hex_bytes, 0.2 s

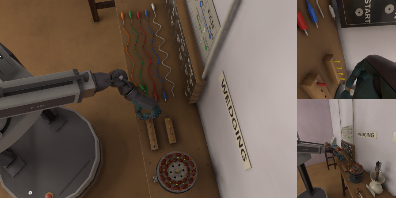R 5 1260 369, 8 70 -71, 100 -6 6, 0, tips 18 36 104, 19 59 104, 6 36 86, -8 31 78, -18 32 70. Base. Camera 1342, 0 94 35, 100 0 0

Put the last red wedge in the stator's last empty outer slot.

8D37EF8BF800800800FFF800800800800800800800800800800800800800800800800800800
